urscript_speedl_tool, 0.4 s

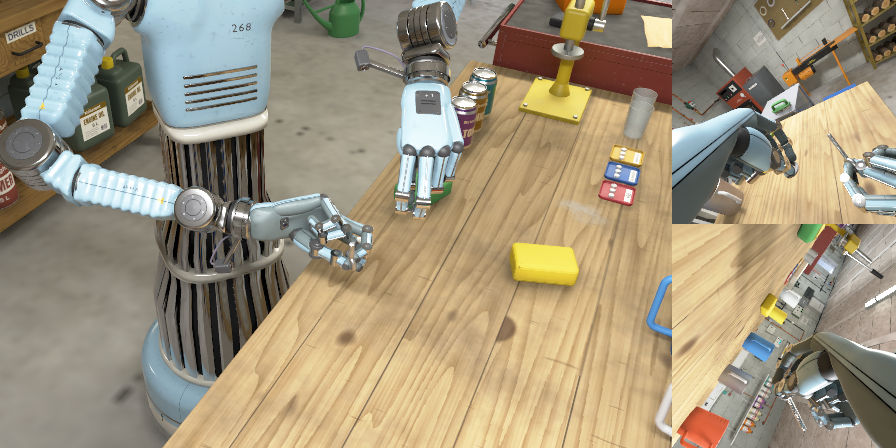R 49 663 781, 50 9 -86, 87 -5 49, 0, tips 16 84 124, 26 100 127, 6 96 125, -10 65 58, -21 63 51. L 127 550 782, -1 100 -1, 1 1 100, 5, tips 16 -78 126, 26 -98 128, 6 -100 127, -9 -64 58, -22 -63 51. Camera 806, 3 61 80, 100 -4 0

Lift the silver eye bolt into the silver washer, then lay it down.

speedl(in_tool([-0.028, -0.002, 0.034, -0.26, -0.61, -0.24]), a=5) # right
rq_move(255) # right
set_thumb([0.000, 0.000, 0.000]) # right
set_index([0.000, 0.000, 0.000]) # right
set_middle([0.000, 0.000, 0.000]) # right
set_ring([0.000, 0.000, 0.000]) # right
set_little([0.000, 0.000, 0.000]) # right
speedl(in_tool([0.081, -0.027, -0.057, -0.08, 0.01, 0.09]), a=5) # left
rq_move(255) # left
set_thumb([0.000, 0.000, 0.000]) # left
set_index([0.000, 0.000, 0.000]) # left
set_middle([0.000, 0.000, 0.000]) # left
set_ring([0.000, 0.000, 0.000]) # left
set_little([0.000, 0.000, 0.000]) # left
